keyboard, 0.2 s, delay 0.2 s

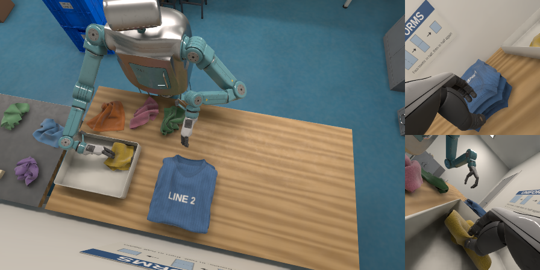R -517 1163 342, 47 88 -11, 86 -48 -20, 2, tips 15 41 123, 21 57 126, 2 58 126. L -90 1044 390, -4 98 -19, 19 20 96, 40, tips 15 -19 124, 21 -74 125, 4 -74 125. Base. Camera 1982, -1 93 37, 100 1 0

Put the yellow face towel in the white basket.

R> a3 f1 s1 e1 x2 L> x1
